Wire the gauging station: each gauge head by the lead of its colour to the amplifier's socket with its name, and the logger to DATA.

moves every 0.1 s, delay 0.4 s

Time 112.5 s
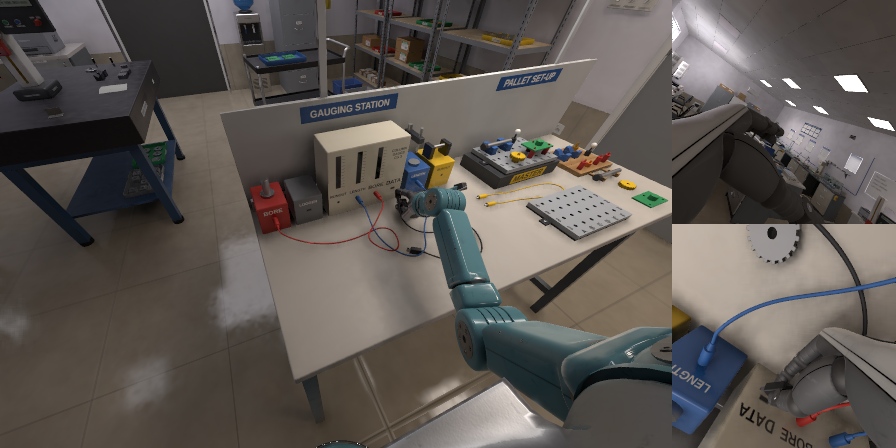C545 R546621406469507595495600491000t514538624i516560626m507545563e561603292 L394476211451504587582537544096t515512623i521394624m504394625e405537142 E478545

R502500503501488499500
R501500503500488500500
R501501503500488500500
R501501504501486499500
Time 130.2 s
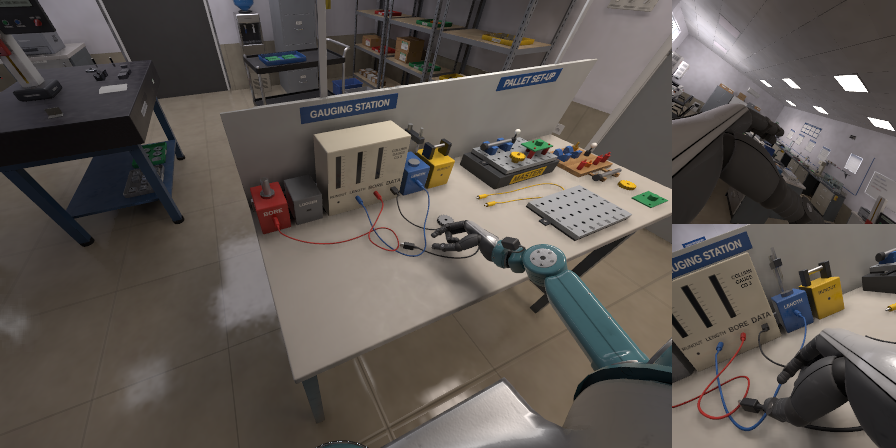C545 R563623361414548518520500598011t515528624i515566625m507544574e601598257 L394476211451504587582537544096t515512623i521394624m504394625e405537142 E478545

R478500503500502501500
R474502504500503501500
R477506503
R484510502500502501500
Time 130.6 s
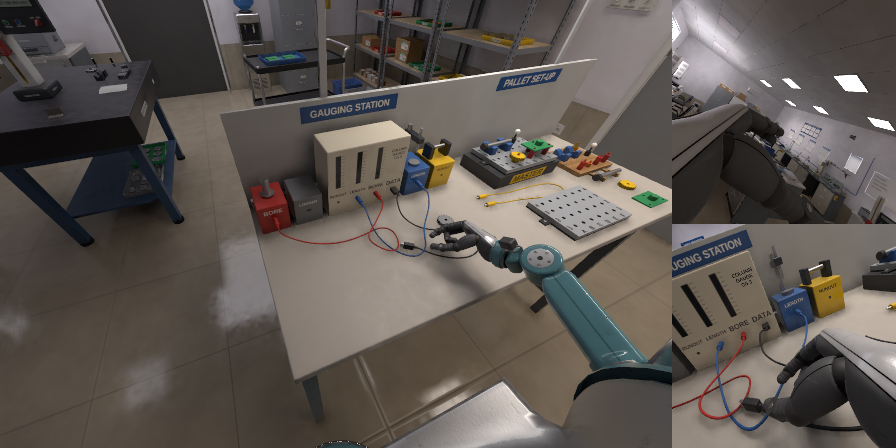C545 R561623362414548518521500598011t515528624i515566625m507544574e601598257 L394476211451504587582537544096t515512623i521394624m504394625e405537142 E478545

R492513501
R498513500
R500513500
R500512500
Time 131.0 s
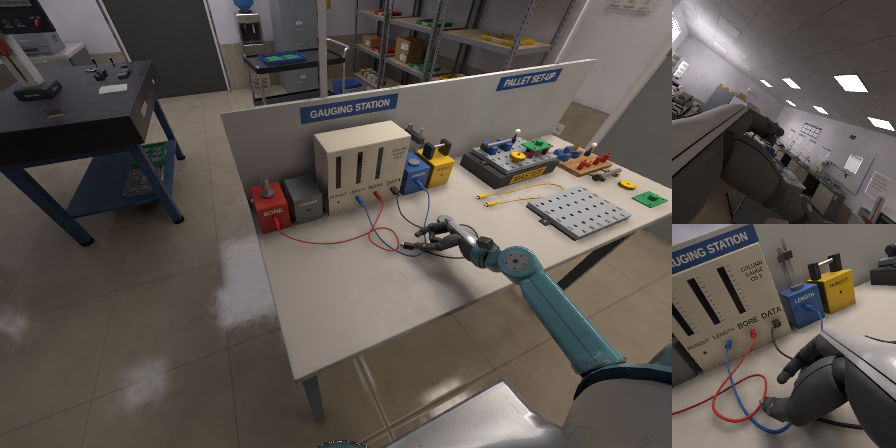C545 R552624363414547520523501597011t515528624i515566625m507544574e598600258 L394476211451504587582537544096t515512623i521394624m504394625e405537142 E478545

R500508500
hold
hold
Rt500503500i500499500
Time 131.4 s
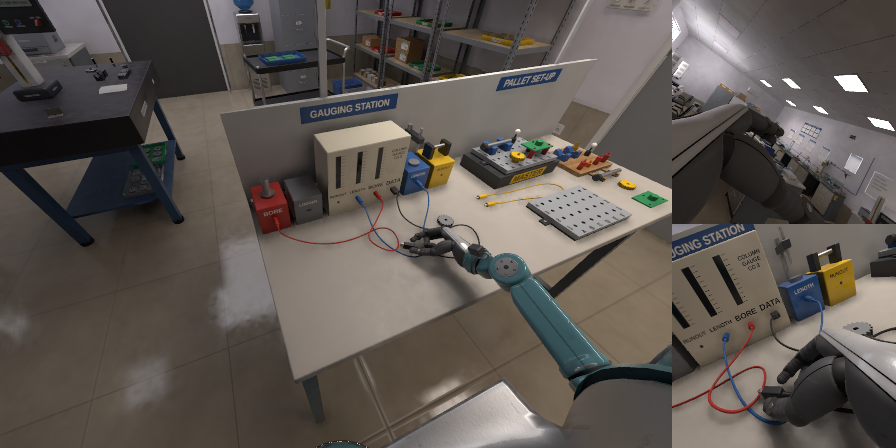C545 R551629363414547521524501597011t515528624i515566625m507544574e595602258 L394476211451504587582537544096t515512623i521394624m504394625e405537142 E478545

Rt500505500i500497500
hold
Rt500504500i500496500
Rt500504500i500497500
Rt500504500i501496500
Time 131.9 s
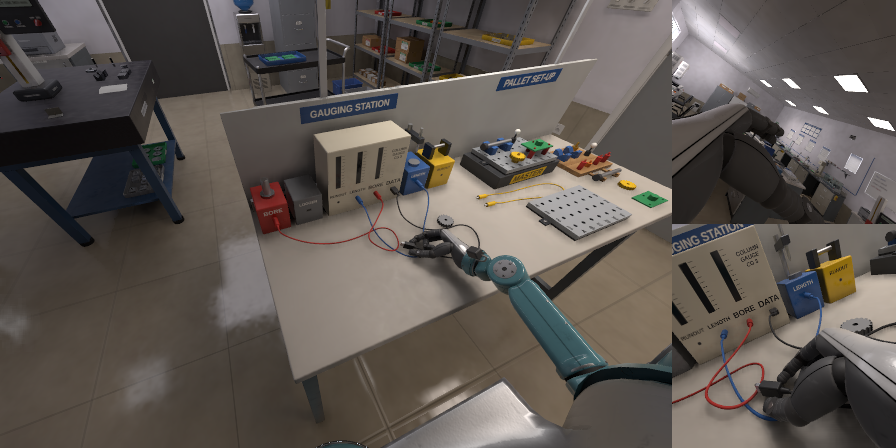C545 R551631363414547521524501597011t515529624i515566625m507544574e594602258 L394476211451504587582537544096t515512623i521394624m504394625e405537142 E478545

Rt500504500i501496500
Rt500504500
Rt500504499i500497499
Rt501509497i501492498m500500497
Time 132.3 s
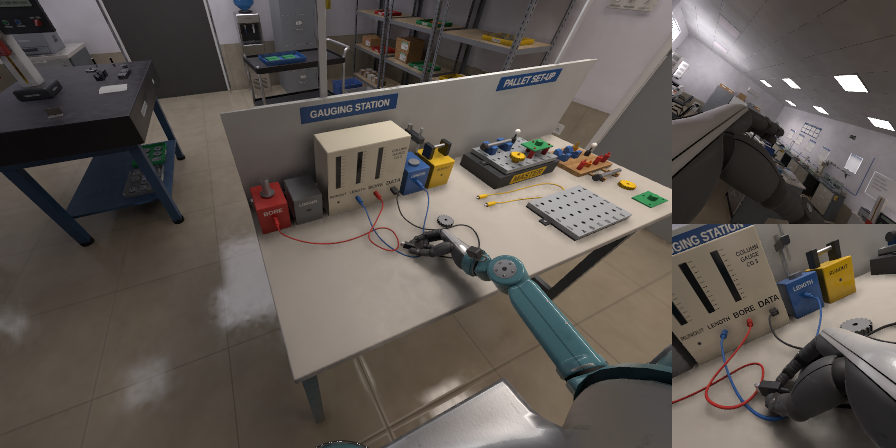C545 R551631363414547521524501597003t515534624i515562625m506544574e594602258 L394476211451504587582537544096t515512623i521394624m504394625e405537142 E478545

Rt500510496i501491497
Rt500509497m500500497
Rm500500497
Rm500500497
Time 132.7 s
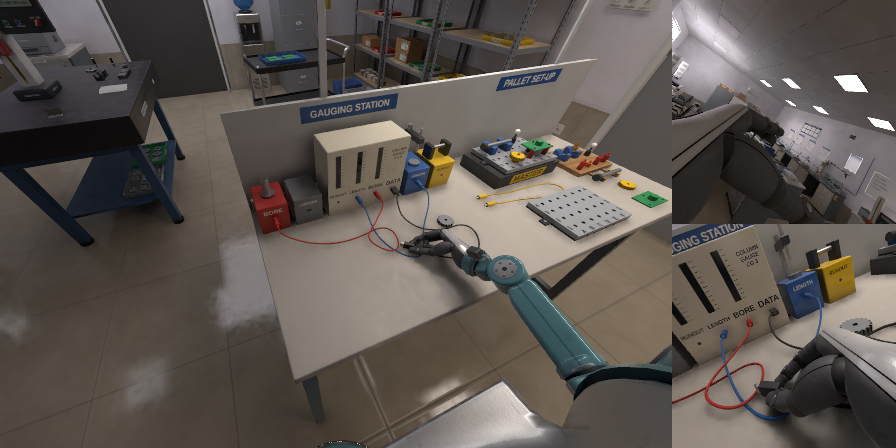C545 R551631363414547521524501597001t515536625i516560625m506544574e594602258 L394476211451504587582537544096t515512623i521394624m504394625e405537142 E478545

Rm500500497
hold
R501495500m500500497
R502487499
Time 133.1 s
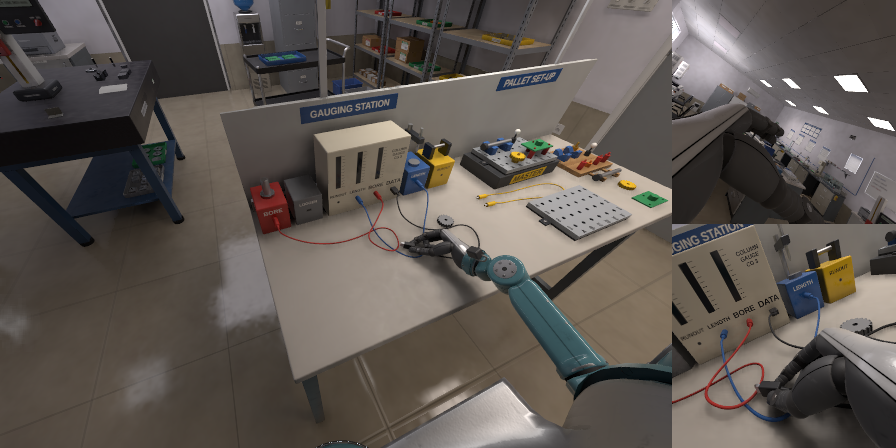C545 R551631363414547521524501597000t515537624i516560625m507544570e594602258 L394476211451504587582537544096t515512623i521394624m504394625e405537142 E478545

R504478500499500501500
R504471501497501502500m500500497
R502471504493504505500
R500480508490506508500
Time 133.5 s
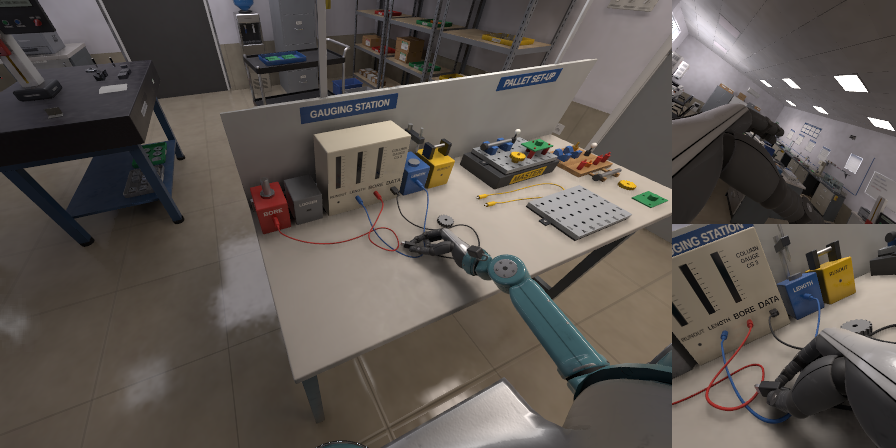C545 R551630363414547521524501597000t515537624i516560625m507544566e595602258 L394476211451504587582537544096t515512623i521394624m504394625e405537142 E478545

R498488510488507511500
R497491511487508512500
R496491511486508512500
R496491511486508511500
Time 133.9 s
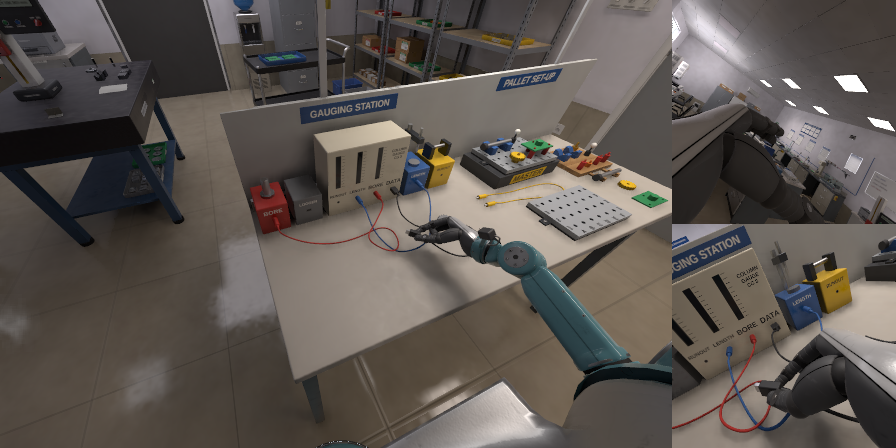C545 R552619364413544521528509596000t515537624i516560625m507544563e599599258 L394476211451504587582537544096t515512623i521394624m504394625e405537142 E478545

R497491511487508511500
R497491511487509511500
R496492511486509512500
R496492510486508512500
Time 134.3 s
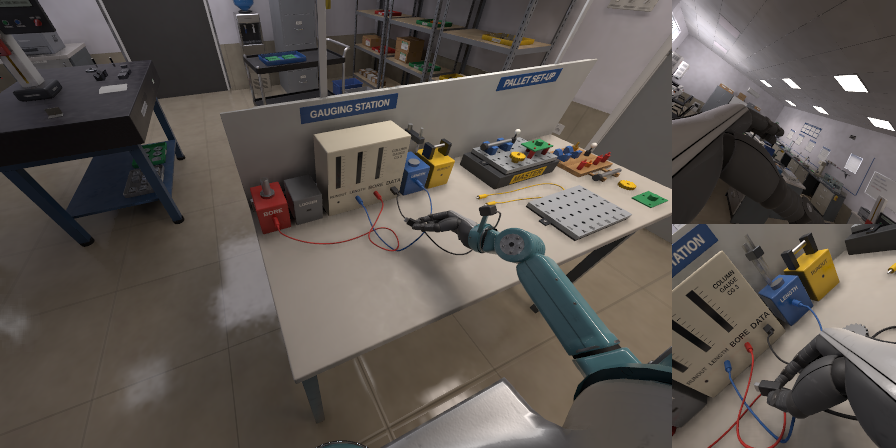C545 R551615369409533524534532588000t515537624i516560625m507544563e598599263 L394476211451504587582537544096t515512623i521394624m504394625e405537142 E478545

R496493510487508511500
R497494510487508511500
R497496510486508511500
R497497510486508511500
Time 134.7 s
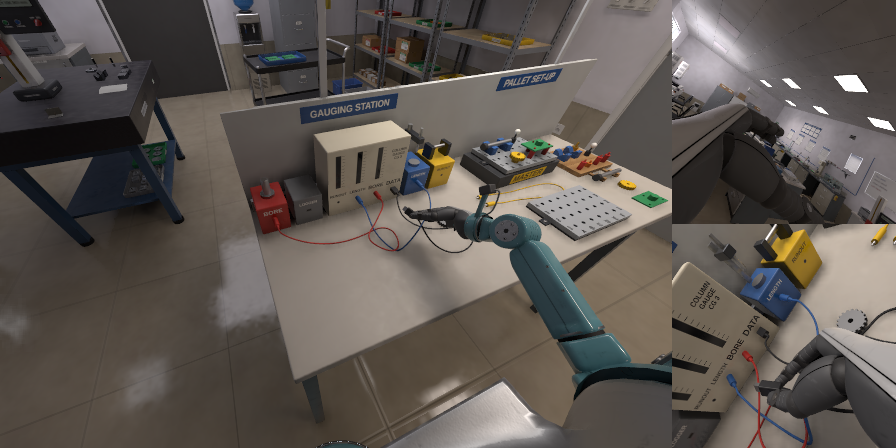C545 R549611373407523529537554575000t515537624i516560625m507544563e595600268 L394476211451504587582537544096t515512623i521394624m504394625e405537142 E478545

R497498510487508511500
R497499510487508512500
R497500510487508512500
R497500510487508511500
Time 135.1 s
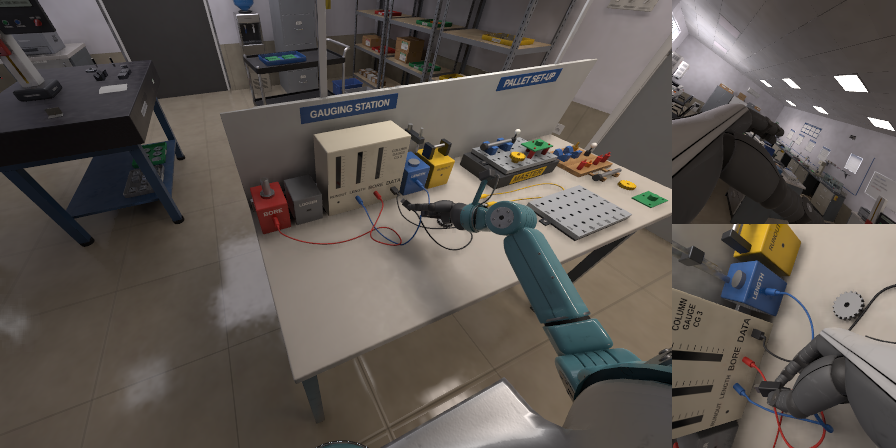C545 R548608378408515536535573559000t515537624i516560625m507544563e592601274 L394476211451504587582537544096t515512623i521394624m504394625e405537142 E478545

R497500510486508511500
R497501510486509511500
R497501510487509511500
R497501510487508511500
